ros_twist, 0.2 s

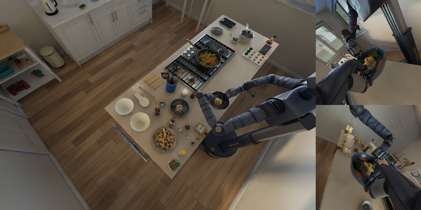R 328 152 1085, 3 24 -97, 14 96 24, 0, tips 13 40 124, 19 53 126, 3 54 126, -14 59 121, -28 49 109. L 361 342 1084, -5 -24 -97, 20 95 -25, 0, tips 15 -43 123, 24 -57 125, 7 -56 125, -10 -43 56, -22 -42 51. Base. Camera 70 1067 2210, 37 -20 -91, -41 -91 3

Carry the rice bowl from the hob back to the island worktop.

right_twist: {linear: {x: -0.036, y: 0.141, z: -0.174}, angular: {x: 0.00, y: 0.01, z: -0.10}}
right_gripper: {position: 0.000}
right_thumb: {thumb_x: 0.000, thumb_y: 0.000, thumb_z: 0.000}
right_index: {index_x: 0.000, index_y: 0.000, index_z: 0.000}
right_middle: {middle_x: 0.000, middle_y: 0.000, middle_z: 0.000}
right_ring: {ring_x: 0.000, ring_y: 0.000, ring_z: 0.000}
right_little: {little_x: 0.000, little_y: 0.000, little_z: 0.000}
left_twist: {linear: {x: -0.018, y: 0.134, z: -0.176}, angular: {x: 0.00, y: 0.00, z: -0.10}}
left_gripper: {position: 0.000}
left_thumb: {thumb_x: 0.000, thumb_y: 0.000, thumb_z: 0.000}
left_index: {index_x: 0.000, index_y: 0.000, index_z: 0.000}
left_middle: {middle_x: 0.000, middle_y: 0.000, middle_z: 0.000}
left_ring: {ring_x: 0.000, ring_y: 0.000, ring_z: 0.000}
left_little: {little_x: 0.000, little_y: 0.000, little_z: 0.000}
cmd_vel: {linear: {x: 0.000, y: 0.000}, angular: {z: 0.00}}
